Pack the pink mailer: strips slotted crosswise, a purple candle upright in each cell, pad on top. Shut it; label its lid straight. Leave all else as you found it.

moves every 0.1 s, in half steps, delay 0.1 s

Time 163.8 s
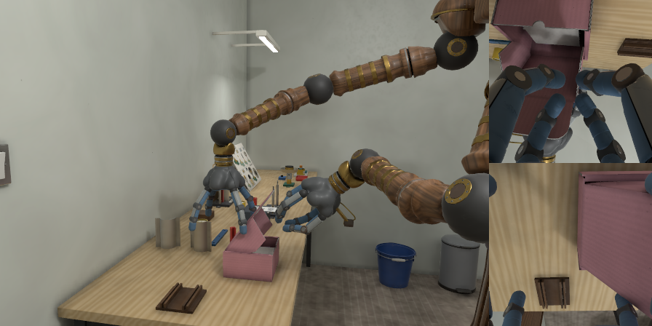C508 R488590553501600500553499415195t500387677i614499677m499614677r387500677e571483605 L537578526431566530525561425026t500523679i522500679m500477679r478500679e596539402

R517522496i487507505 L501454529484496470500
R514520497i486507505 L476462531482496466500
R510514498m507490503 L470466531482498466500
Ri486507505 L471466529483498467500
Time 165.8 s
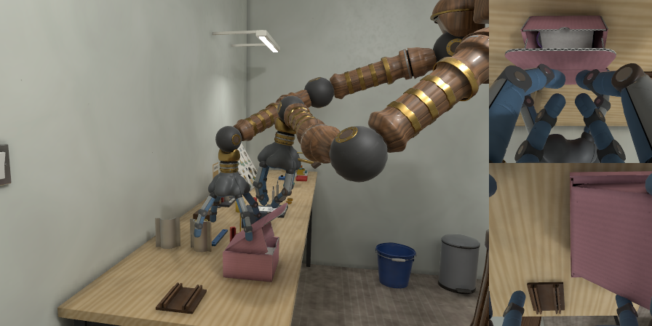C508 R491595553501600500553499415195t500387677i614499677m499614677r387500677e572485607 L524572542480598504552514416026t500523679i522500679m500477679r478500679e560522439

Rm508485505 L531528493500500504500
L528528494502500512500
Ri481510506m509485505 L524528495503500519500
L522532494505500524500t500501501e523520475
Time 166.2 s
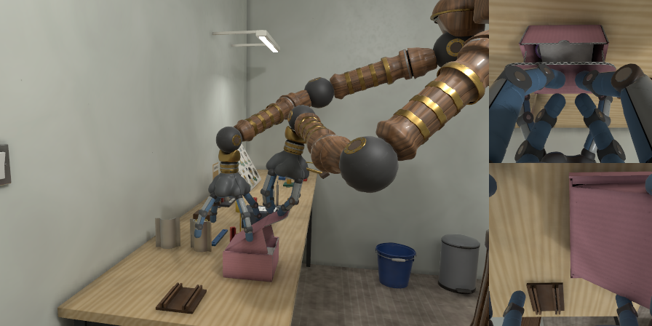C508 R491595552501600500554500416195t500387677i614500677m499614677r387500677e572486607 L529578541472596505551520416024t500521678i522500679m500477679r478500679e565527436

Rm509484505 L521534496507500525500
L521536496506500526500t500503502
L521542496506500526500i501501501
Rm509483505 L521546496506500526500t500504502
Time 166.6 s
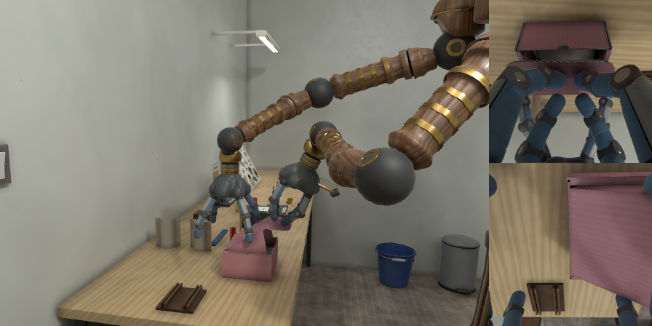C508 R491595552499600500554500416195t500387677i613499677m499615677r387500677e572486607 L532585540454588510546533418024t500521678i522499678m500477679r478500679e571532430

L519550497506500522500t500504502
Ri482511505m510483505 L516554498503500514500t500504502i502501501
Rm510483505 L505550498501500507500i502501500e512508498
Rm511483504 L494542500i501500500e502502501
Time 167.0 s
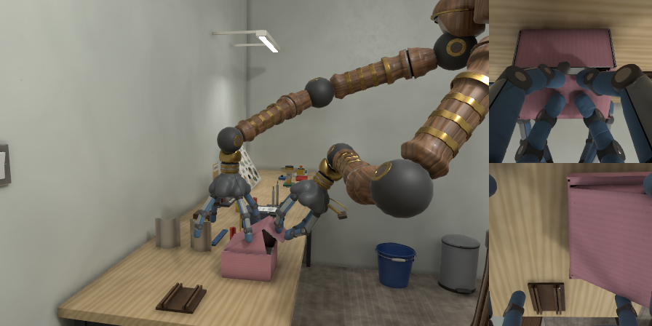C508 R491595552499600500554501416195t500387677i612499678m499614677r387500677e572485607 L535595540444582512542540418027t500524680i523500679m500477679r478499679e576536428

L481534503t500499499r499501500
Ri483512504 L474526506t500498499i499500500
Rm513483505 L478514506i499500500r498501501
Ri484513504 Lm500499501
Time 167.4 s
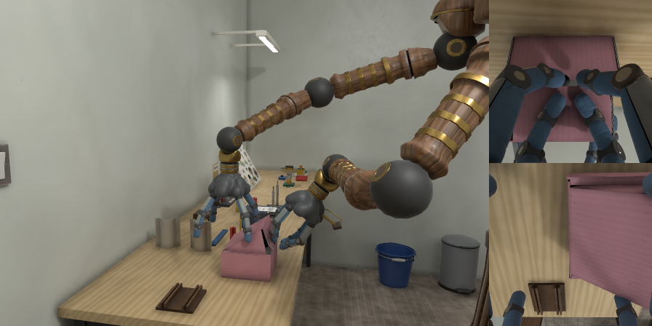C508 R491595552500600500553501415195t500387677i612499677m498613676r387500677e572485607 L530602541444582512542540419025t500523679i523500679m500478678r479500678e576536429

L500500500r497500501
Rm514483505
Ri484514504 Lm500498501
R505500498 L501502498
R506504496498498499500i485514504m515483505 L496506498
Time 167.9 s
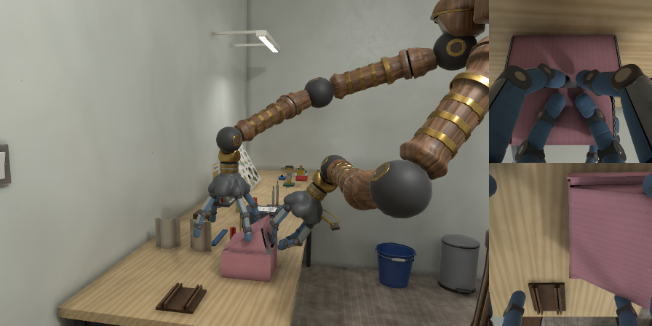C508 R491595552500600500553500415195t500387677i612499677m498613677r387500677e572485607 L530602541444582512541541419025t500523679i523500679m500478679r478501678e576536429

R509506495 L494508498m499498501r497499501
R509508495500498500500m516483505 L498508499
R509510495i484515505 L503506499
R510512496i484515505m516484505 L505504498
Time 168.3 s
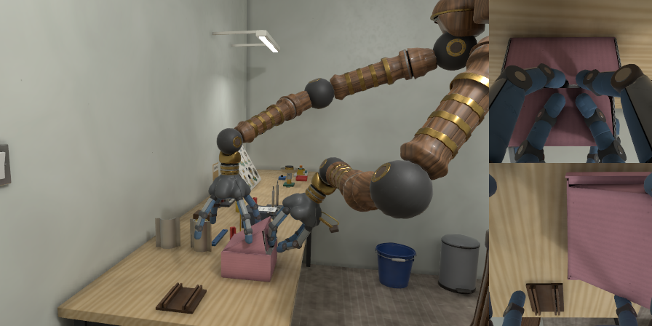C508 R491597552500600500554500416195t500387677i613499677m499612677r387500677e572487606 L529604541444582512542540418026t500523679i523500679m500477679r477501678e577537429

R510512496m516484505 L505504498
R510512496m516484505 L506502500
R510514498i483516505m517484505 L506502500r498499502
R510514498i482516505e498506488 L507502499m498498501
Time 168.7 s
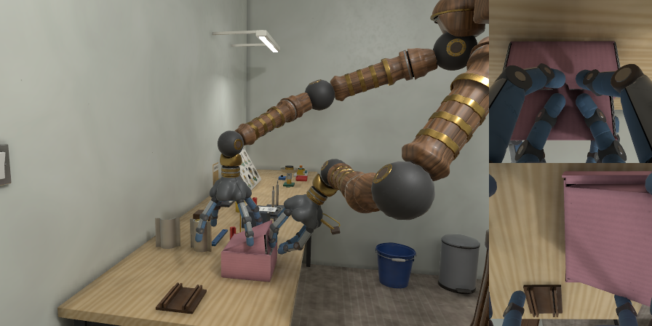C508 R492598552500600499554499416195t500387677i614499676m499612678r387500677e572488606 L530605540444582512542540419026t500523679i523500679m500477679r477501679e577537428

R510514498e495506485 L507498499
R510512498m517484504 L505494498r498498501
hold
Ri481516506 Lm499499500
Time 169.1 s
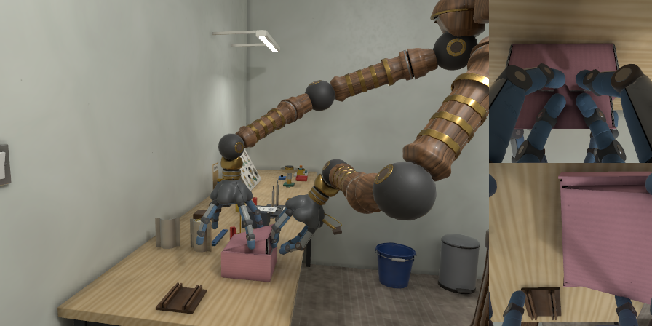C508 R493601551500600499554499416195t500387677i614499676m500613678r387500677e573488606 L531605540444582512542540419026t500523679i523500679m500477679r477501680e578537428

Ri481517506 Lr498498500
Ri480517506 Lr498497500
Lr498497500
hold
Ri479517505 L504492500
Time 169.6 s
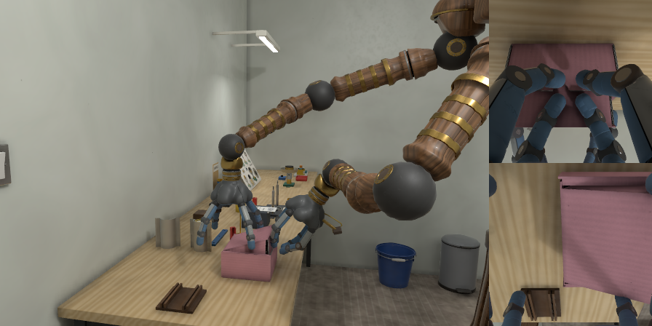C508 R493601551500600499554499416195t500387677i614499677m499613677r387500677e573488606 L531605540444582512542540419026t500523679i523500679m500477679r477500679e578537428

R505504498 L516482498
Ri479518505 L521464496499500497500
R505504498 L517440496497498492500m501500500r500501500e483486504
L502424501498498490500m501501500r501502500e472480510
